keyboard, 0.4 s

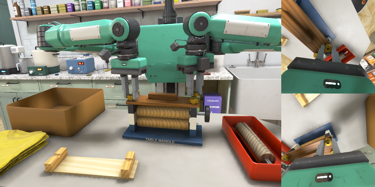R -42 185 613, 1 100 1, -86 1 50, 25. L 169 183 607, 0 100 0, 90 0 43, 25. Base. Camera 334, -1 29 96, 100 5 0

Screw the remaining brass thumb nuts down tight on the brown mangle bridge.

R> d1 s2 i1 e50 j1 x11 L> a1 s1 e50 x11
